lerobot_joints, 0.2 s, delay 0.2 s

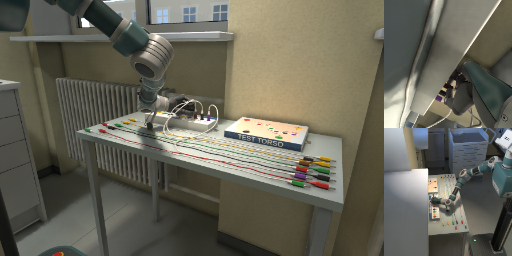R joints 43 35 -88 75 -27 -81 40, 592 -307 61, 26 -93 -25, 96 27 0, 0, tips 13 38 105, 18 59 109, 7 45 62, -10 43 56, -22 41 51. Torso joints 779. Base. Camera -287 -780 338, 82 47 -32, 49 -87 1
{"j1.pos": 42.5, "j2.pos": 35.0, "j3.pos": -87.6, "j4.pos": 74.6, "j5.pos": -27.2, "j6.pos": -80.5, "j7.pos": 40.3, "grip.pos": 0, "thumb_x.pos": 13.2, "thumb_y.pos": 37.6, "thumb_z.pos": 105.0, "index_x.pos": 18.0, "index_y.pos": 59.1, "index_z.pos": 108.8, "middle_x.pos": 6.6, "middle_y.pos": 45.0, "middle_z.pos": 62.4, "ring_x.pos": -10.4, "ring_y.pos": 43.4, "ring_z.pos": 55.6, "little_x.pos": -21.9, "little_y.pos": 41.4, "little_z.pos": 50.7, "t1.pos": 779.3, "forward.pos": 0.0, "left.pos": 0.0, "turn_left.pos": 0.0}

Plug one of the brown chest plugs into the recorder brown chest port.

{"j1.pos": 41.8, "j2.pos": 34.9, "j3.pos": -88.1, "j4.pos": 74.0, "j5.pos": -27.0, "j6.pos": -80.2, "j7.pos": 40.5, "grip.pos": 0, "thumb_x.pos": 21.3, "thumb_y.pos": 59.3, "thumb_z.pos": 90.0, "index_x.pos": 24.1, "index_y.pos": 34.9, "index_z.pos": 90.5, "middle_x.pos": 6.7, "middle_y.pos": 45.1, "middle_z.pos": 62.3, "ring_x.pos": -10.7, "ring_y.pos": 43.7, "ring_z.pos": 55.3, "little_x.pos": -21.5, "little_y.pos": 41.4, "little_z.pos": 50.7, "t1.pos": 778.6, "forward.pos": 0.0, "left.pos": 0.0, "turn_left.pos": 0.0}
